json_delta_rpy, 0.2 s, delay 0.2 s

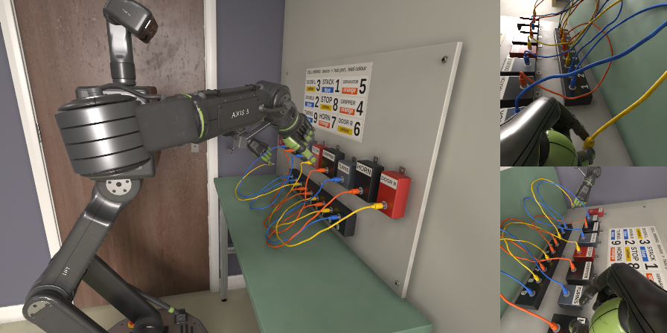R 480 -283 328, 70 -4 -72, 15 98 9, 12, tips 15 28 124, 15 65 125, 6 44 74, -10 40 66, -22 39 60. L 594 377 117, 71 6 -70, -13 99 -4, 1, tips 15 -36 124, 15 -61 125, 7 -44 65, -10 -42 58, -22 -41 53. Base. Camera 176 -890 497, 23 93 -29, 97 -24 2

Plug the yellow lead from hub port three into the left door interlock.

{"left": {"position": {"x": 4.7, "y": 5.7, "z": 37.7}, "rotation": {"roll": 0.8, "pitch": 0.1, "yaw": 0.8}, "grip": 0.00, "thumb": {"thumb_x": 2.0, "thumb_y": -1.3, "thumb_z": -0.5}}}
